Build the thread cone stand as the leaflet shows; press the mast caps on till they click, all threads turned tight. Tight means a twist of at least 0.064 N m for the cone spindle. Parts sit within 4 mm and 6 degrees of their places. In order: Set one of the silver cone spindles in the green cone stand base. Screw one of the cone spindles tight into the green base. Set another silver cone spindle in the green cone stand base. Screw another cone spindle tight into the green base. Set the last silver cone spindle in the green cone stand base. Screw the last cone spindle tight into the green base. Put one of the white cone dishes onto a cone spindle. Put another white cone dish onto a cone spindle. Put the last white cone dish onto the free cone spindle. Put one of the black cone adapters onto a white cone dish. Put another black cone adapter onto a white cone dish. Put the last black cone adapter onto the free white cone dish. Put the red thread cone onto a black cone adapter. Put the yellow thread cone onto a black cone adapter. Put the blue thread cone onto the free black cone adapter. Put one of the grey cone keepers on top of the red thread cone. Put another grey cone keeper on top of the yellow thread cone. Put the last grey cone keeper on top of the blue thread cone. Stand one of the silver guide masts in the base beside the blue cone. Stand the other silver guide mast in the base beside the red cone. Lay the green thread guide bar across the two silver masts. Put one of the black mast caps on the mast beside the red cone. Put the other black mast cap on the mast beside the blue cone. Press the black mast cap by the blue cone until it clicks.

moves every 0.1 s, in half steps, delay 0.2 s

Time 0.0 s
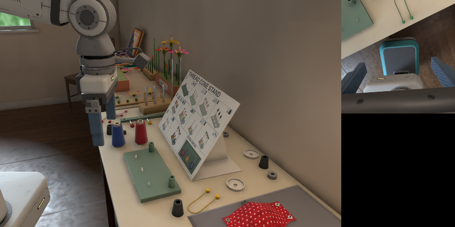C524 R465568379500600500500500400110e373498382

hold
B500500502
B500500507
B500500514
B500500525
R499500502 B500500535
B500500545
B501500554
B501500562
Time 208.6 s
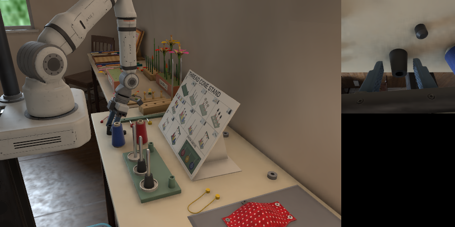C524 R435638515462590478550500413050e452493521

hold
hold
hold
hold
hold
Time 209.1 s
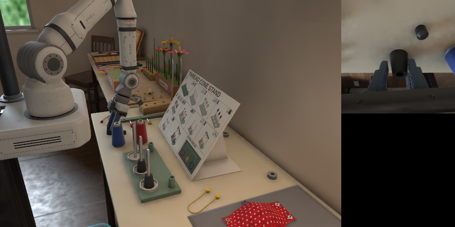C524 R435638515462590478550500413028e452493521

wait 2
R500486500500500500504
R501466498
R511438493500502500500
R523416486
R542406471500504500500
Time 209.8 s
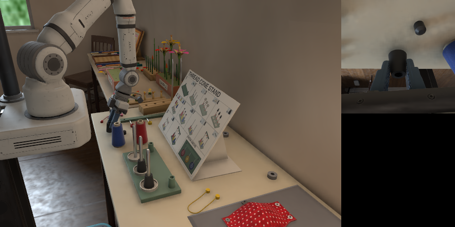C524 R436632514462590479549500413027e450487517

R559408457500506500500
R567416443499508502500
R570424433498508501500
R569434422498508499500
R567440415498508499500
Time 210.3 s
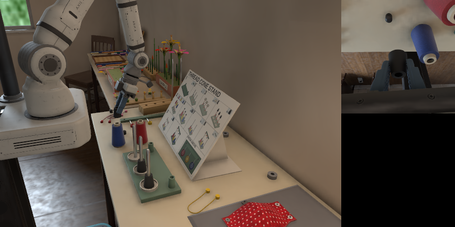C524 R450610502460590481544501410027e449469494

R563446408498508499500
R558454402498508499500
R550462396500508500500
R542470392500506500500
R531484396498506499500
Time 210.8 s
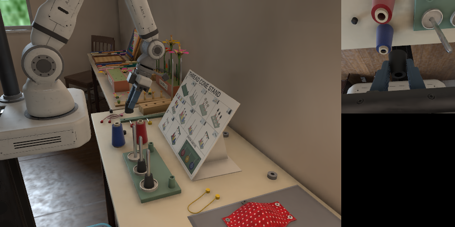C524 R465596479459590484537500407027e448461472

R520498412
R509512440
R503518468500500500500
R501514488
hold
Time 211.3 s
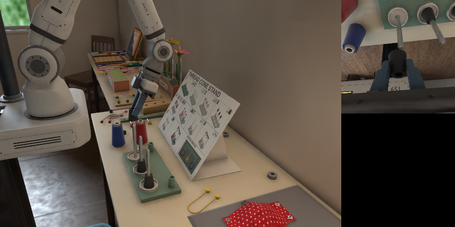C524 R469596460459590485534500406027e451461462

hold
hold
R500508500
R500518500
R501524498498500499500
R502528499
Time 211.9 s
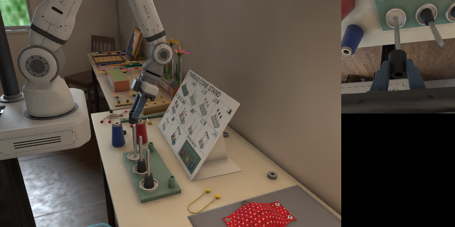C524 R470598459459590485534500406027e453462462

R501536498
R500548500
R500562500
R500570500
R500574500
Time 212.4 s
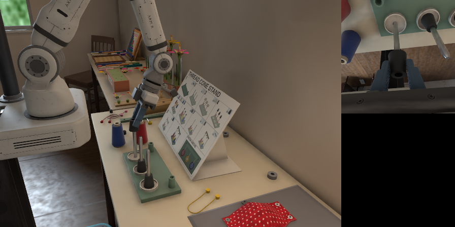C524 R470609459459590484534499406027e463469463

R500574500
R500572500
R500568500
R500554500
R500536500
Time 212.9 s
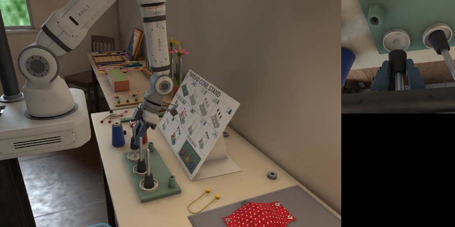C524 R470628459459590484534499406027e478484466

R498518499
hold
hold
hold
R500498500500500500512
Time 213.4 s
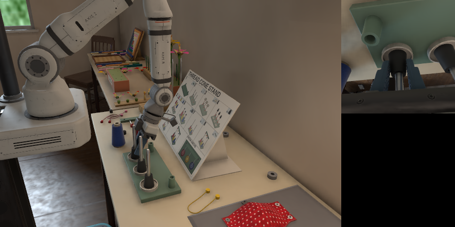C524 R470633459460590484534499406027e482488466

hold
hold
hold
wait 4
R500484500
R502468501
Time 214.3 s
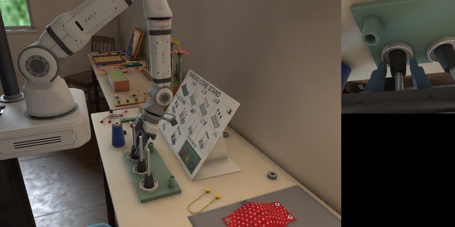C524 R470633459460590484534499406039e482488466

R513450506500504500500
R527442514500506500523
R554438535500512500500
R573440555499518502500
R573444578499524502500
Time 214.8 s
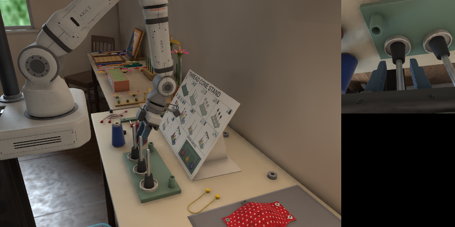C524 R475621462459590486530499405043e474479466

R552450593502526501500
R503458601502526501500
R460470599500526500500
R430484582500522500500
R424496561502516501500
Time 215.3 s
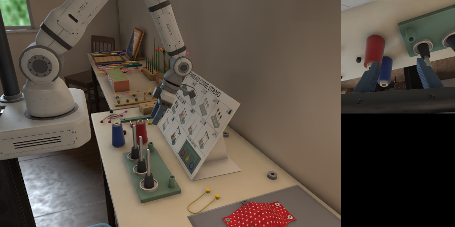C524 R483609485456590496509499400062e467474475

R439506536502510501500
R461514518500506500500
R481510507500504500500
hold
hold
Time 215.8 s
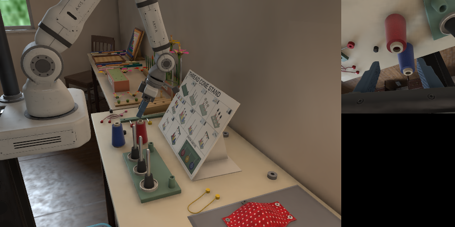C524 R470610494456590499500499400062e462472480

hold
R506524502
R510548503
R508562502
R504562501
